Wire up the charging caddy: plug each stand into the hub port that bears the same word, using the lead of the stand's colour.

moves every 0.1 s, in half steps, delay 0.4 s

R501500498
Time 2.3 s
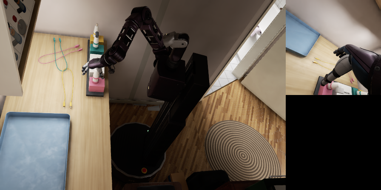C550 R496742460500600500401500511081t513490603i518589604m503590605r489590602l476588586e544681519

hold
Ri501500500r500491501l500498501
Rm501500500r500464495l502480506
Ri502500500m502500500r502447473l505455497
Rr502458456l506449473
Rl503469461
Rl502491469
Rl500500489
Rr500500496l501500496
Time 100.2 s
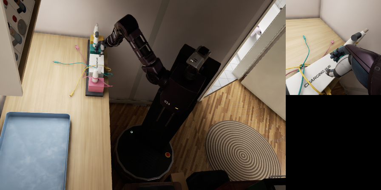C550 R490785545483593469442516580035t513515604i520563605m505563605r492533555l482533550e530688504

R443514415498482493500
R448518410498484493500
R455522408502486494500
R462526407506486496500
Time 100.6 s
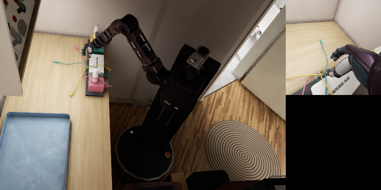C550 R476786531490593464434521572035t513515604i520563605m505563605r492533555l482533550e528689502

R470530403512490496500
R478536404518494498500
R489544409523496500500e488520511
R499546417529498502500
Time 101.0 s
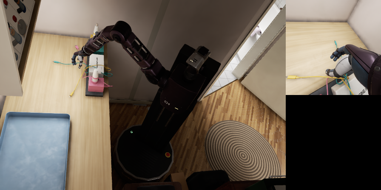C550 R466791512499594465427523564035t513515604i520563605m505563605r492533555l482533550e521693490

R505550430528498505500
R515556439523498506500
R517550457514500507500
R517540474508500507500
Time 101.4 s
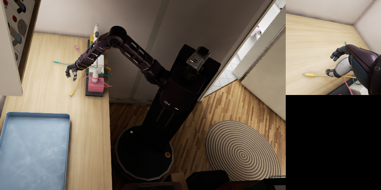C550 R463801493501598482425513565035t513515604i520563605m505563605r492533555l482533550e517698488

R514524490
R510512497502500501500
R505504498502500501500
hold
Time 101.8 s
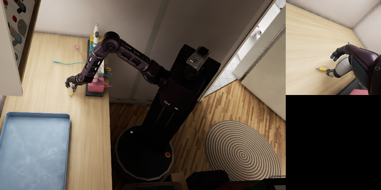C550 R466812483496600494425501566035t513515604i520563605m505563605r492533555l482533550e512707487

hold
hold
hold
hold
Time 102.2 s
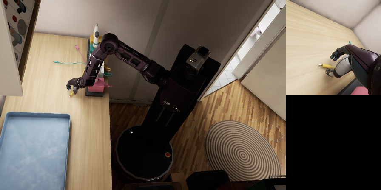C550 R467813483496600495425500566035t513515604i520563605m505563605r492533555l482533550e511709487

R502498501
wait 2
R503510499t500503500i500497500m500497500
R501522498t500505500i499498500m500498500
R501528498500498500500t500502500i500498500m500498500
R501524498t500507499i500497500m500496499r500500499l500500499
R503512499t500499500i500499500m500499500r499500500l501500500
Rm500501500
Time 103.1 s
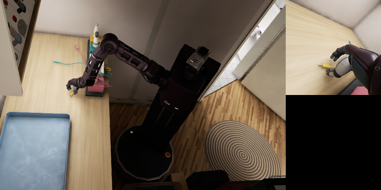C550 R467815483496600495425500566032t513517604i520561605m505561605r492533555l482533550e510711488

Ri500501500l500500501
Rt500504500i500496500m500496500
hold
Ri500496500
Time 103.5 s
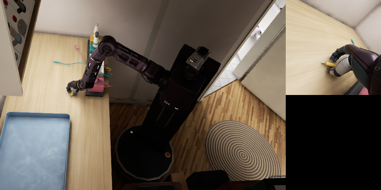C550 R467819483496600495424500565027t513520604i520559605m505559605r491533555l482533550e509714489

Rt500504500i500495500m500496500
Rm500496500
Rt500503500i500495500m500496500
Rt500503500i500495500m500495500
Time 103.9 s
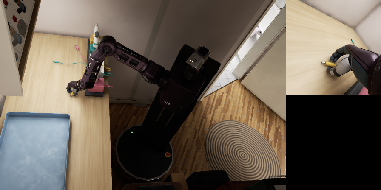C550 R467819483496600495424500565021t513522604i520556605m505556605r491533555l482533550e509714489

Rt500504500i500495500
Rt500499500i500495500m500501500
Ri500495500m500502500
Rt500505499i499498499m500497499
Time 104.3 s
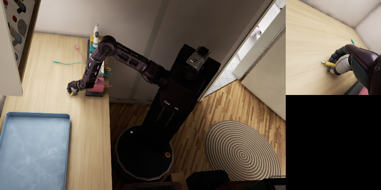C550 R467819483496600495424500565013t513526604i520551605m505552605r491533555l482533550e509714489

Rt501514496i499496497m499493497r500501498l501501498
Rt502521493i498493496m499490496r501500497l501500498
Rt502520492i498490496m499491496l501500498
Rr500500498l501500498
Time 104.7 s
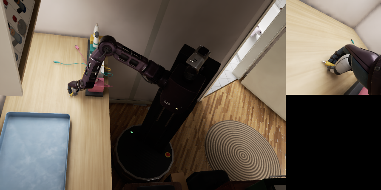C550 R467819483496600495424500565010t513525604i520546606m505551605r491533555l482533550e509714489

Rr500500498
Rr500500498l500500498
Rr500500498l500500498
hold
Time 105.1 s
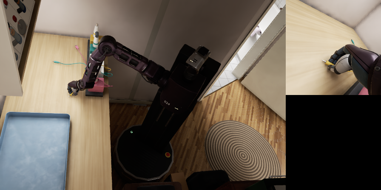C550 R467819483496600495424500565006t513529604i520546605m505548604r492533553l483533548e509714489

Rt501518493m500491496r500500498l500500498
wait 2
R483482507500506500500r500501499l500501499
R459466515500510500500
R437468525500516500500
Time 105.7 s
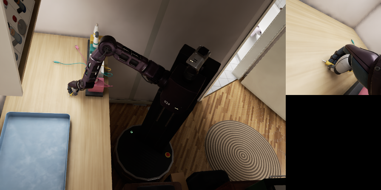C550 R467819483496600495424500565005t513529604i520546605m505548605r492533549l482533544e509714489

R422480537500524500500
R421494551502528501500r499501499l500501499
R430502563502530501500
R451510563500526500500
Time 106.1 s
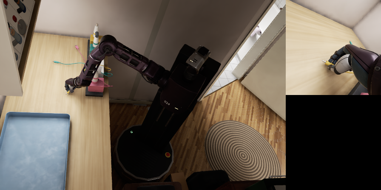C550 R458814486495600495429500570005t513529604i520546605m505548605r492534548l482534544e509712487

R468518557500522500500
R480522540500516500500
R490522524501510503500
R496514511501504503500
